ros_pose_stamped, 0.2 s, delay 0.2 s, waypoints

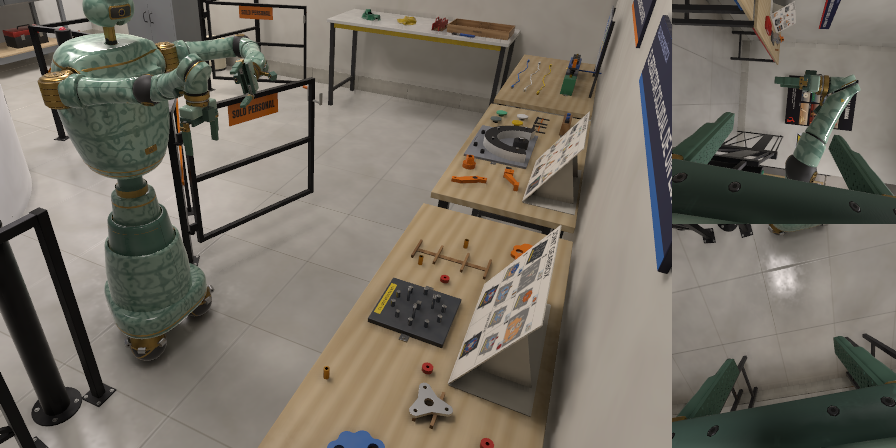R 605 -225 355, 0 0 -100, -4 100 0, 110. L 504 99 410, 28 -95 -13, -13 -18 98, 110. Base. Camera 1540 -1278 968, -36 76 -54, 89 45 4
right_pose: {position: {x: 0.6049, y: -0.2253, z: 0.3545}, orientation: {x: 0.020, y: -1.000, z: 0.000, w: 0.000}}
right_gripper: {position: 0.1100}
left_pose: {position: {x: 0.5045, y: 0.0985, z: 0.4097}, orientation: {x: 0.752, y: 0.044, z: 0.150, w: 0.641}}
left_gripper: {position: 0.1100}
base: {forward: 0.0000, left: 0.0000, turn_left: 0.000}

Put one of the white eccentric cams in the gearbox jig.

right_pose: {position: {x: 0.6050, y: -0.2253, z: 0.3546}, orientation: {x: 0.020, y: -1.000, z: 0.000, w: 0.000}}
left_pose: {position: {x: 0.4685, y: 0.1286, z: 0.3279}, orientation: {x: 0.841, y: -0.228, z: 0.167, w: 0.461}}
